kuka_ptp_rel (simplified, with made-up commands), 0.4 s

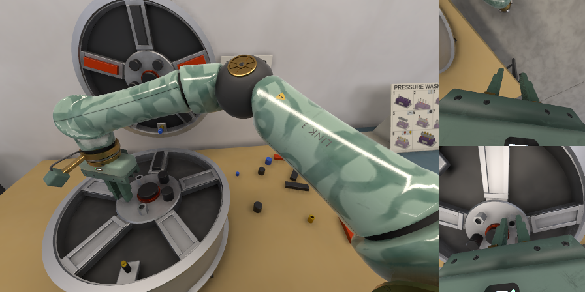R joints 124 1 -116 70 147 -89 131, 555 13 187, -1 1 -100, 71 71 0, 18. L joints 155 85 -120 117 156 -137 102, 384 423 269, -1 0 -100, -28 96 0, 35. Torso joints 234. Base. Head -32 34. Camera 187 -47 527, 71 -44 -56, -52 -85 0

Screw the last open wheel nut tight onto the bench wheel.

R: PTP_REL {A1 2.59, A2 -1.49, A3 -4.55, A4 -0.12, A5 4.09, A6 3.06, A7 20.26}
R: GRIP(28.1)
L: PTP_REL {A1 0.12, A2 0.12, A3 0.03, A4 0.17, A5 0.17, A6 -0.20, A7 0.24}
